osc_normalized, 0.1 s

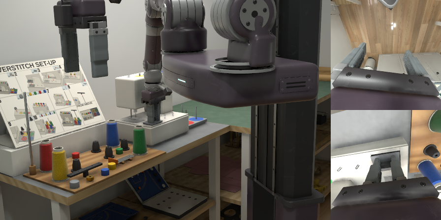R 36 -673 103, 0 -8 -100, 81 59 -5, 27. L 374 180 433, 0 0 -100, -40 92 0, 94. Base. Camera 451 1006 537, -26 -94 -23, -96 27 -3

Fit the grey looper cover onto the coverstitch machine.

[0.000, 0.000, 0.000, 0.000, 0.000, 0.000, 1.00, 0.000, 0.000, 0.000, 0.000, 0.000, 0.000, -1.00, 0.000, 0.000, 0.000]
